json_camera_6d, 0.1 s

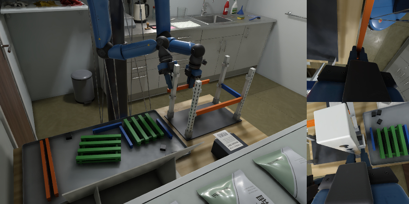R 99 -81 1080, 25 97 0, -89 22 -41, 20. L 221 -101 1281, -9 79 61, -47 -57 67, 12. Base. Camera 730, 5 -83 -56
{"right": {"position": [0.099, -0.081, 1.080], "rotation": [0.394, -0.103, -0.914, -0.886, 0.224, -0.407], "gripper": 0.020}, "left": {"position": [0.221, -0.101, 1.281], "rotation": [-0.878, 0.228, -0.420, -0.470, -0.575, 0.670], "gripper": 0.012}, "base": [0.000, 0.000, 0.000]}

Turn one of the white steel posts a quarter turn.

{"right": {"position": [0.099, -0.092, 1.073], "rotation": [0.392, -0.106, -0.914, -0.886, 0.225, -0.406], "gripper": 0.000}, "left": {"position": [0.221, -0.101, 1.280], "rotation": [-0.878, 0.227, -0.420, -0.470, -0.575, 0.670], "gripper": 0.000}, "base": [0.000, 0.000, 0.000]}
